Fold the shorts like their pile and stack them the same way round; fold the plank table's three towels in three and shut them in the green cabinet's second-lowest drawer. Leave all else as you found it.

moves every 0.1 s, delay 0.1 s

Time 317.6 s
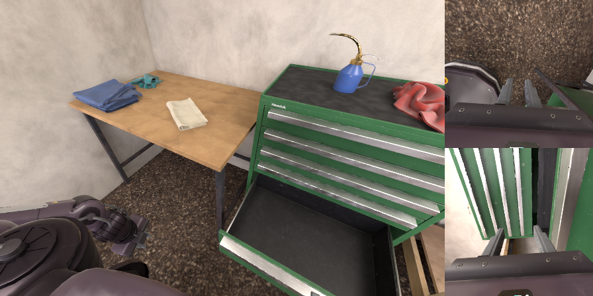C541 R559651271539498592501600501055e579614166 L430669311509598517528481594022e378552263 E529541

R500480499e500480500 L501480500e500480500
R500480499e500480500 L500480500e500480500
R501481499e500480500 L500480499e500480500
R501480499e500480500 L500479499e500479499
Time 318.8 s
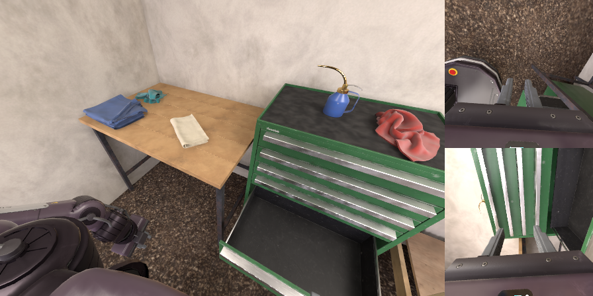C541 R559651271539498592501600501055e579614166 L430669311509598517528481594022e378552263 E529541

R501480500e500480500 L501479499e500479500
R500479500e500480500 L501478499e500479499
R500480499e500480500 L501479499e500480500
R501480499e500480500 L500480499e500480500
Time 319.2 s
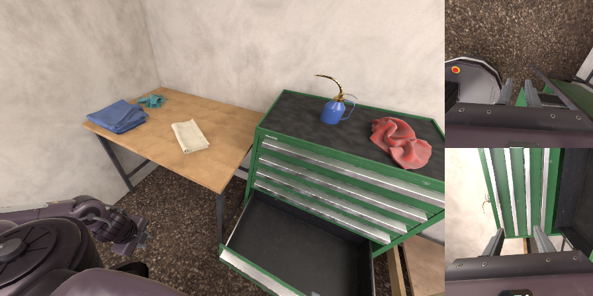C541 R559651271539498592501600501055e579615166 L430669311509598518528481594022e378552263 E529541

R501481499e500480500 L500481499e500480500
R500480499e500480500 L500480500e500480500
R500480499e500480500 L501480500e500480500
R501479499e500480500 L501478499e500479499
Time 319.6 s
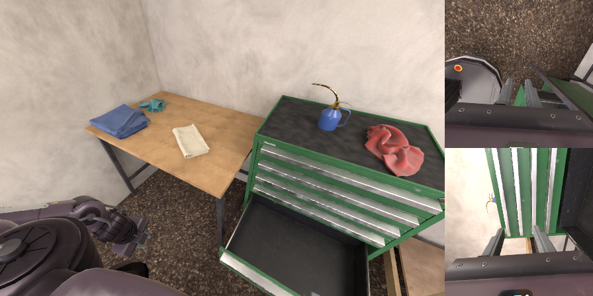C541 R559651271539498592501600501055e579614166 L429669311509598517528481594022e378552263 E529541

R501480499e500480500 L501479499e500479500
R501480499e500480500 L500480499e500479500
R500479500e500480500 L500479499e500479499
R500479500e500480500 L501479499e500479499
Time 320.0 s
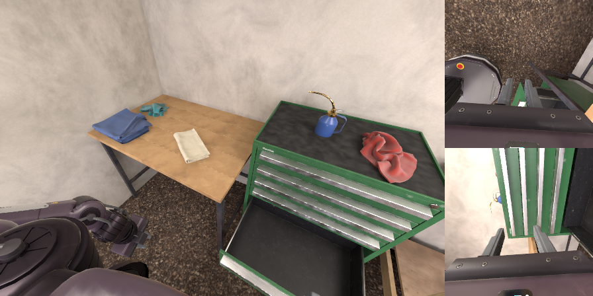C541 R559651271539498592501600501055e579614166 L429669311509598517528481594022e378552264 E529541

R501480499e500480500 L501479499e500480500
R501480499e500480500 L501480500e500480500
R501482499e499481501 L500481500e500480501
R500485499e498481501 L500484499e500481503
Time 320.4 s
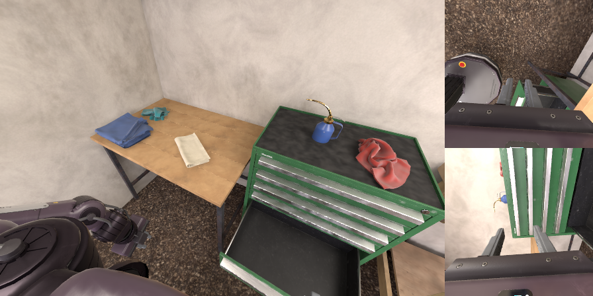C541 R559651271539498592501600501055e579614166 L430669311509598517528481594022e378552263 E529541

R500488499e498485501 L501488499e500484504
R501491499e499490501 L501491499e500490502
R501495499e500495500 L501495499e500495499
Le500499499
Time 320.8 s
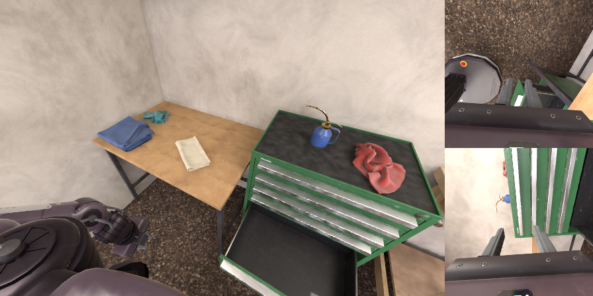C541 R559653271539498592501600501055e578614167 L430671311509598517528481594022e378552265 E529541

hold
hold
R509499499499500501500e504495494 L504498501500501500533
R519500498497500502500e508489490 L509497503
R525500498495500503500e515485491 L513496504500501501500e502499517
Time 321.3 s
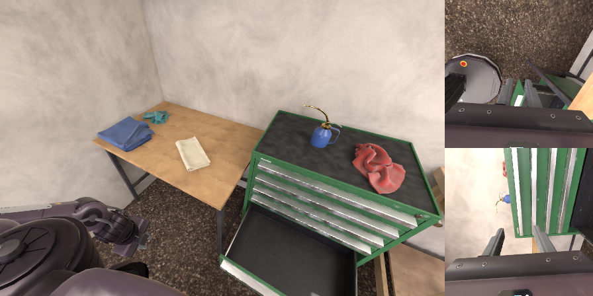C541 R561653271539499592501600501055e579613166 L430671311509598517528481594022e378552265 E529541

R530500499494501503500 L515497504500502501500e503499524
R534501500493501504500 L518497506500503501500e504502525
R536501501491501504500 L520497508499503501500e505507525
R539500503490501505500 L523496508499503502500
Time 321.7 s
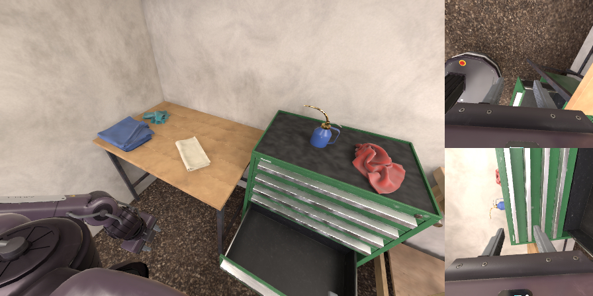C541 R573653271540509591496600492055e587606163 L436670314509598517531481593055e379552274 E529541

R541500504489501505500 L525495509500503502500
R539501505489501506500 L526495510500504502500
R537501506489502506500 L527496510499504502500
R534500507488502506500 L527496510499504502500
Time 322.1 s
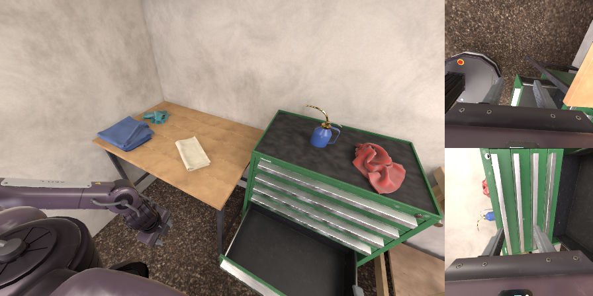C541 R590654273539527588488596476055e601594164 L447668318507599516537483592055e383556287 E529541

R530501507488501506500 L527495510499504502500
R525501507488501506500 L527495510499504501500
R522501506488501506500 L527496510499504501500
R517500505488501506500 L527496510500504502500
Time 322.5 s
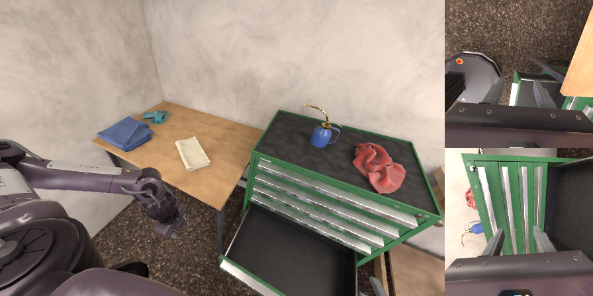C541 R603655277538546580479589459055e611581168 L459666323505599513542486589055e391560302 E529541

R514501505488501505500 L526495510500504502500e529500530
R511501504488502505500 L527495510499504502500e530499529
R507501501488502506500 L527496510499503502500
R502501500489501507500 L526496510499503502500
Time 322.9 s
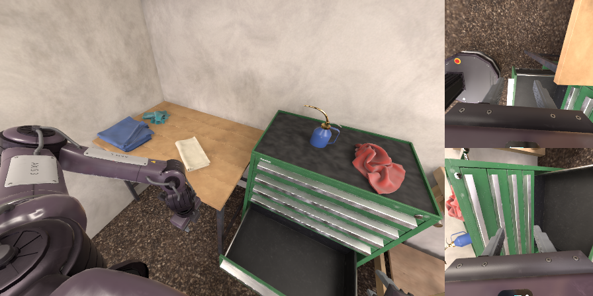C541 R610656280535563569471578444055e616572171 L471665328503599512548488587055e403561315 E529541

R498501500490502508500 L526495510500504501500
R495502501490503509500 L526495510500504501500
R491502504491503509500 L526495510499504502500
R487502509491503509500 L527496510499504502500e533495517
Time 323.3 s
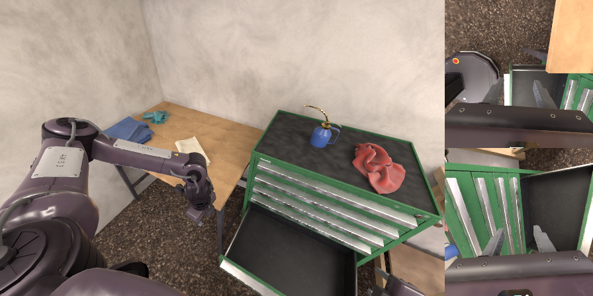C541 R610656280529577557460564434055e617571173 L483663333501599511553490584055e415562324 E529541

R484502513491503510500 L527496510499504502500e532494515
R480501517491504510500 L527495511500504502500e532496512
R476501519491504509500 L526496510500504501500
R471501522491503509500e491539555 L526496510499504501500
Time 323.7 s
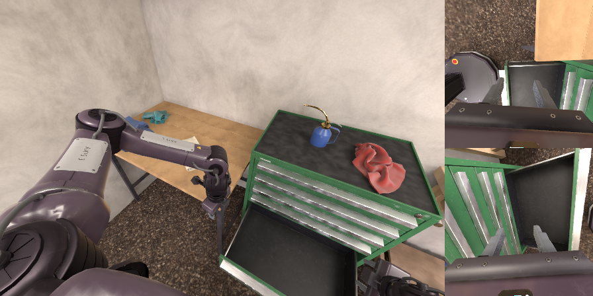C541 R603657286520587545448549430055e614589182 L495661338499600510559493581055e429560330 E529541

R467501525491503510500e495526563 L525496510499504502500
R465500528491503509500e496512568 L526495511500504502500
R462500529491503509500e499496569 L526495511500504501500
R459500530491503509500e503481567 L526495510499503501500
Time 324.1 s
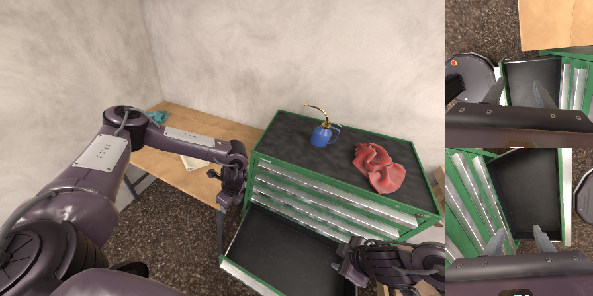C541 R590658297509594532439531427055e611600207 L507660342496600509564496577055e442559333 E529541

R459499529491503509500e499476564 L524495509499503502500
R461498527493503508500e492479556 L522496508500503501500
R462498524494503507500e487483548 L520496507500503501500
R465498521495502506500e486483542 L517496506500503501500
